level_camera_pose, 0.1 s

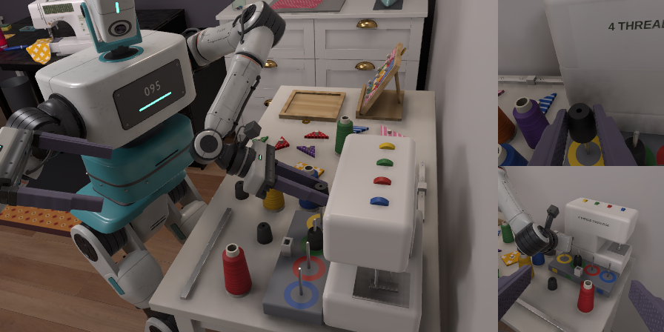R -292 396 591, 90 40 15, 14 7 -99, 128. L 89 576 722, 86 50 -5, -6 0 -100, 33. Base. Camera 703, -6 56 82, 99 11 0
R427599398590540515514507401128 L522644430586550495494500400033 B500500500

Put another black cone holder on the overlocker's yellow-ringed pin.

L522647430587550495494500400025
